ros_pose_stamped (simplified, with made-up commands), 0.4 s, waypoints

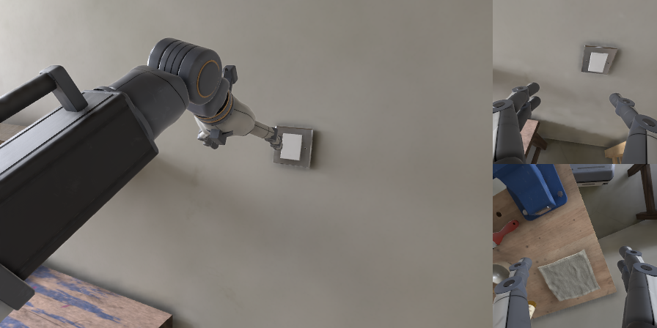R 683 -170 1081, 0 0 -100, 0 100 0, 126, tips 0 -75 146, 12 74 147, -12 74 147. L 701 346 1265, 81 40 -43, 44 -90 0, 105, tips 0 62 145, 12 -61 147, -12 -61 147. Camera 281 -81 1342, 69 69 -20, 71 -70 5
right_pose: {position: {x: 0.6832, y: -0.1698, z: 1.0810}, orientation: {x: 0.000, y: -1.000, z: 0.000, w: 0.001}}
right_gripper: {position: 0.1261}
right_thumb: {thumb_x: 0.0000, thumb_y: -0.0749, thumb_z: 0.1456}
right_index: {index_x: 0.0115, index_y: 0.0736, index_z: 0.1467}
right_middle: {middle_x: -0.0115, middle_y: 0.0736, middle_z: 0.1467}
left_pose: {position: {x: 0.7013, y: 0.3464, z: 1.2646}, orientation: {x: -0.823, y: -0.193, z: -0.521, w: 0.122}}
left_gripper: {position: 0.1051}
left_thumb: {thumb_x: 0.0000, thumb_y: 0.0617, thumb_z: 0.1454}
left_index: {index_x: 0.0115, index_y: -0.0605, index_z: 0.1466}
left_middle: {middle_x: -0.0115, middle_y: -0.0605, middle_z: 0.1466}

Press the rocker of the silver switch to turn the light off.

finished: true
